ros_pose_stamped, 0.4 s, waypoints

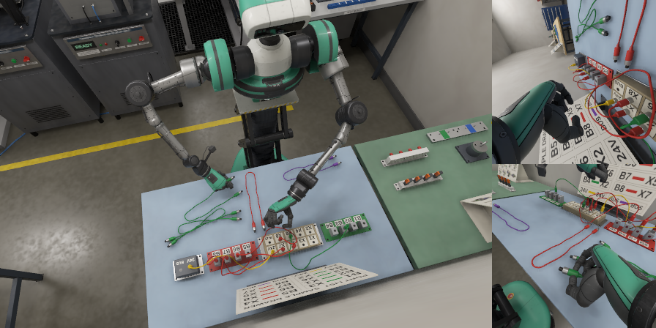R 300 -258 886, -18 46 -87, 93 38 1, 3, tips 18 34 106, 18 58 108, 6 45 63, -10 43 56, -22 42 51. L 605 -120 1017, 84 -22 -50, 26 97 1, 14, tips 17 -26 106, 17 -67 107, 6 -43 74, -10 -40 66, -21 -39 59. Base. Camera 827 -272 2021, -46 9 -88, 24 97 -3
right_pose: {position: {x: 0.3000, y: -0.2581, z: 0.8861}, orientation: {x: -0.539, y: -0.802, z: -0.146, w: 0.211}}
right_gripper: {position: 0.0029}
right_thumb: {thumb_x: 0.0182, thumb_y: 0.0339, thumb_z: 0.1059}
right_index: {index_x: 0.0182, index_y: 0.0583, index_z: 0.1082}
right_middle: {middle_x: 0.0063, middle_y: 0.0451, middle_z: 0.0628}
right_ring: {ring_x: -0.0104, ring_y: 0.0431, ring_z: 0.0557}
right_little: {little_x: -0.0219, little_y: 0.0416, little_z: 0.0509}
left_pose: {position: {x: 0.6049, y: -0.1199, z: 1.0165}, orientation: {x: 0.115, y: 0.857, z: -0.062, w: 0.499}}
left_gripper: {position: 0.0142}
left_thumb: {thumb_x: 0.0169, thumb_y: -0.0262, thumb_z: 0.1062}
left_index: {index_x: 0.0172, index_y: -0.0674, index_z: 0.1073}
left_middle: {middle_x: 0.0064, middle_y: -0.0435, middle_z: 0.0738}
left_ring: {ring_x: -0.0096, ring_y: -0.0401, ring_z: 0.0656}
left_little: {little_x: -0.0211, little_y: -0.0392, little_z: 0.0595}
base: {forward: 0.0000, left: 0.0000, turn_left: 0.000}

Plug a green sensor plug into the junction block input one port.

right_pose: {position: {x: 0.3000, y: -0.2581, z: 0.8936}, orientation: {x: -0.538, y: -0.802, z: -0.146, w: 0.213}}
right_gripper: {position: 0.0000}
right_thumb: {thumb_x: 0.0186, thumb_y: 0.0381, thumb_z: 0.1037}
right_index: {index_x: 0.0193, index_y: 0.0518, index_z: 0.1049}
right_middle: {middle_x: 0.0063, middle_y: 0.0443, middle_z: 0.0633}
right_ring: {ring_x: -0.0106, ring_y: 0.0434, ring_z: 0.0555}
right_little: {little_x: -0.0215, little_y: 0.0415, little_z: 0.0509}
left_pose: {position: {x: 0.6050, y: -0.1200, z: 1.0162}, orientation: {x: 0.115, y: 0.857, z: -0.062, w: 0.498}}
left_gripper: {position: 0.0145}
left_thumb: {thumb_x: 0.0172, thumb_y: -0.0253, thumb_z: 0.1064}
left_index: {index_x: 0.0173, index_y: -0.0674, index_z: 0.1079}
left_middle: {middle_x: 0.0064, middle_y: -0.0435, middle_z: 0.0739}
left_ring: {ring_x: -0.0096, ring_y: -0.0405, ring_z: 0.0653}
left_little: {little_x: -0.0213, little_y: -0.0388, little_z: 0.0587}
base: {forward: 0.0000, left: 0.0001, turn_left: 0.000}
